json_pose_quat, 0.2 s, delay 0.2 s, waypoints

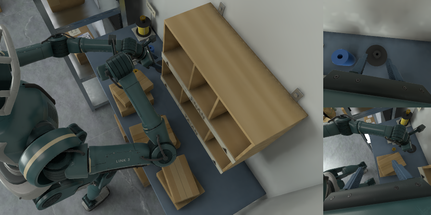R 381 -91 313, 20 54 -82, 94 -34 0, 82. L 656 -49 52, 55 -28 -79, -46 -89 0, 54. Base. Camera 116 -558 1053, 34 29 -90, 69 -72 2
{"right": {"position": [0.381, -0.091, 0.313], "rotation": [0.172, -0.782, -0.547, -0.245], "gripper": 0.082}, "left": {"position": [0.656, -0.049, 0.052], "rotation": [0.076, 0.918, -0.223, 0.318], "gripper": 0.054}, "base": [0.000, 0.000, 0.000]}

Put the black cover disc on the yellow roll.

{"right": {"position": [0.381, -0.093, 0.313]}, "left": {"position": [0.677, -0.059, 0.020], "gripper": 0.040}}
